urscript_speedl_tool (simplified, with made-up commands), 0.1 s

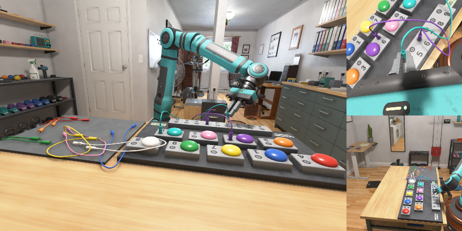R 244 188 678, -58 70 -42, -58 0 81, 11. Base. Camera 289, 1 29 96, 100 -3 0

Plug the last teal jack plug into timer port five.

speedl(in_tool([0.043, 0.071, 0.083, 0.02, 0.16, 0.02]), a=5)
rq_move(255)
set_base([0.000, 0.000, 0.00])
